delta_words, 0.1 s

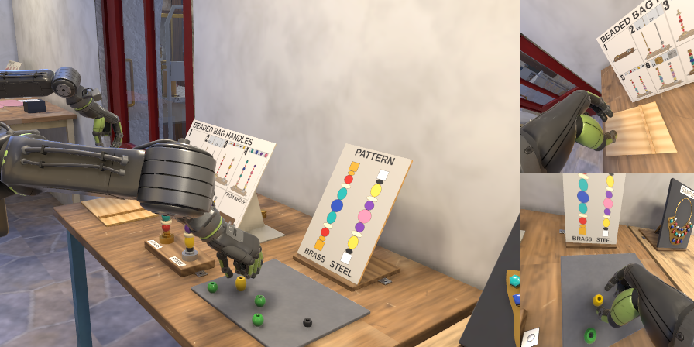R -32 494 967, -1 95 30, 100 1 1, 19, tips 15 22 124, 16 71 125, 6 43 73, -10 40 65, -21 39 59. L -438 339 1439, 1 100 1, -60 1 -80, 25, tips 15 -27 125, 23 -67 125, 6 -66 126, -10 -40 66, -21 -39 60. Base. Camera 547, 0 27 96, 100 -2 0

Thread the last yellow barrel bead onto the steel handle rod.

R down 13 away 7 tipaway 0 close 1t500500500i500499500m500500499r500500499l500500499 L right 0 open 1t500500500i500500500m500499499r500500500l501500499 B500500500
